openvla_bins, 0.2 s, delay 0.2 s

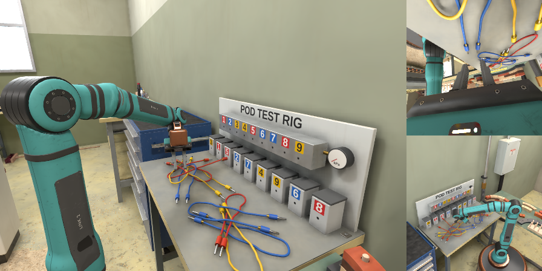R -92 125 906, 15 90 -42, 98 -8 18, 27. Camera 479, -2 -96 -28

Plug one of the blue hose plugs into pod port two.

128 128 128 129 129 128 63
